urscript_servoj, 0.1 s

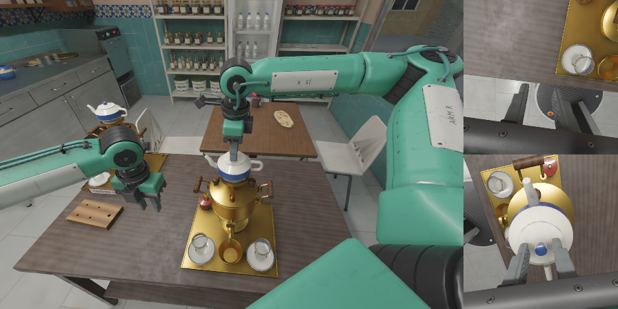R joints 118 53 -106 118 -73 87 6, 493 -238 1092, 1 1 -100, 83 -55 0, 32. L joints 90 23 -88 109 90 -92 -130, 500 22 991, 0 1 -100, -58 -82 -1, 33. Torso joints 633. Base. Head -27 40. Camera 131 -40 1434, 68 -35 -65, -46 -89 0
servoj([2.0610, 0.9231, -1.8540, 2.0636, -1.2711, 1.5268, 0.1100]) # right
rq_move(182) # right
servoj([1.5650, 0.4025, -1.5441, 1.8947, 1.5647, -1.6012, -2.2643]) # left
rq_move(179) # left
set_torso([0.633])
set_base([0.000, 0.000, 0.0000])
set_head([-0.4799, 0.6996])

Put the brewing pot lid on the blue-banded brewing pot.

servoj([2.0934, 0.9197, -1.8373, 2.0396, -1.2337, 1.5612, 0.1031]) # right
servoj([1.5644, 0.4027, -1.5447, 1.8951, 1.5638, -1.6005, -2.2641]) # left
set_base([0.000, 0.000, 0.0002])
